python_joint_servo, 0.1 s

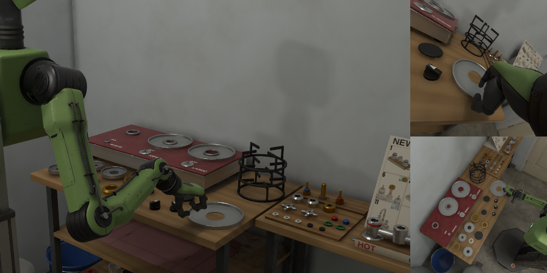R joints -17 29 121 -62 39, 428 -308 835, 18 -7 -98, 93 -32 19, 9, tips 18 30 107, 18 64 108, 6 44 74, -10 40 66. Torso joints 726. Base. Camera -723 -1276 1559, 74 60 -30, 63 -77 2
arm.servo_j([-0.288, 0.509, 2.120, -1.078, 0.675])
arm.gripper.move(0.009)
arm.move_thumb(0.018, 0.030, 0.107)
arm.move_index(0.018, 0.064, 0.108)
arm.move_middle(0.006, 0.044, 0.074)
arm.move_ring(-0.010, 0.040, 0.066)
torso.move(0.726)
base.move(0.000, 0.000, 0.000)

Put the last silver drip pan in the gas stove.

arm.servo_j([-0.290, 0.506, 2.110, -1.063, 0.669])
arm.move_ring(-0.010, 0.041, 0.066)
